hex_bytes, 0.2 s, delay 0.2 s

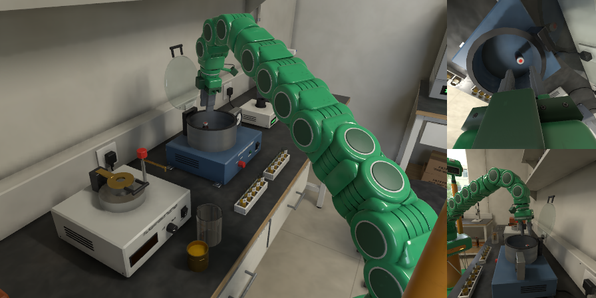R -50 430 1094, -9 99 14, -49 -17 85, 33. Camera 653, 1 49 87, 100 -2 0

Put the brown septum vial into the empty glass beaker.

800800800800800800A56
